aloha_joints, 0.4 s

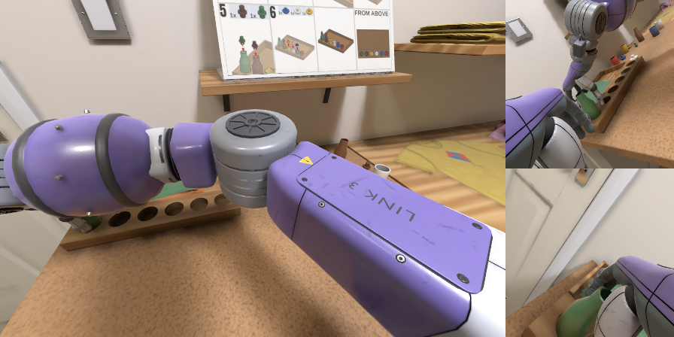R joints 130 -16 -93 69 -130 75 -104, 567 247 64, 14 1 -99, 96 25 14, 65, tips 15 7 124, 24 87 125, 6 87 125, -10 40 66. L joints 125 110 -88 111 137 -52 -60, 414 389 98, 24 -24 -94, -66 67 -34, 51, tips 15 -14 124, 21 -80 125, 4 -80 125, -13 -81 122. Torso joints 252. Base. Head -17 36. Camera 215 -26 369, 77 -24 -59, -29 -96 0
[2.180, 1.913, -1.532, 1.943, 2.399, -0.915, -1.052, 0.53, 0.015, -0.014, 0.124, 0.021, -0.080, 0.125, 0.004, -0.080, 0.125, -0.013, -0.081, 0.122, 2.265, -0.273, -1.620, 1.209, -2.266, 1.315, -1.809, 0.68, 0.015, 0.007, 0.124, 0.024, 0.087, 0.125, 0.006, 0.087, 0.125, -0.010, 0.040, 0.066, 0.252, 0.000, 0.000, 0.000, -0.298, 0.628]

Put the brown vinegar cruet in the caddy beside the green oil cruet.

[2.180, 1.913, -1.532, 1.943, 2.399, -0.915, -1.051, 0.53, 0.015, -0.014, 0.124, 0.021, -0.079, 0.125, 0.004, -0.080, 0.125, -0.013, -0.080, 0.122, 2.298, -0.147, -1.591, 1.360, -2.243, 1.339, -1.795, 0.79, 0.015, 0.002, 0.124, 0.024, 0.091, 0.125, 0.006, 0.092, 0.125, -0.010, 0.040, 0.066, 0.252, 0.000, 0.000, 0.000, -0.297, 0.628]
